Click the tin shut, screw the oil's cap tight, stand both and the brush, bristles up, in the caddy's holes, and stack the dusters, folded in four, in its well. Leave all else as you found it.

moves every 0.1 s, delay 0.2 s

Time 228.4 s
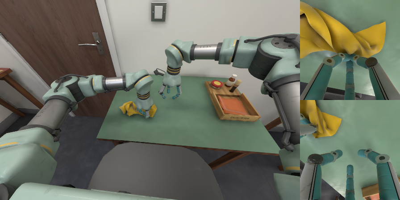C547 R526604358500600500590500545042t500471646i525515647m475515647e580529314 L494624340504600502566496575000t500507647i506498645m492495648e422567327 E505547

R462500502 L499497497515499495500
R461503502 L499497498517499495500
R463508502 L500496498517499494500
R466515501 L500496497516500495500
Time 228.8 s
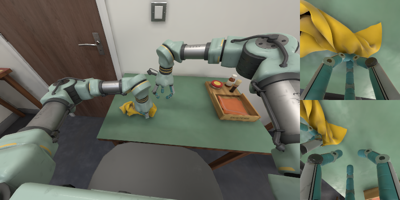C547 R516604359500600500590500545042t500471646i525515647m475515647e572530316 L493624340508599515565483574000t500507647i506498645m492495648e420569325 E505547

R470519501 L500497497514500495500e491499497
R475521501 L500497498513500496500e493494499
R481519500 L501497498510500497500
hold
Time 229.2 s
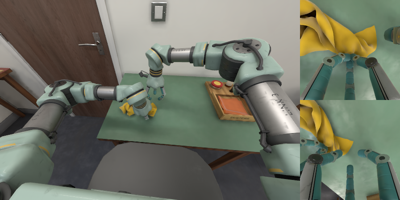C547 R506609359500600499590500545042t500471646i525515647m475515647e562533318 L494623340514594531564468570000t500507647i506498645m492495648e416570324 E505547

L501498499503500499500
R499501499
hold
hold
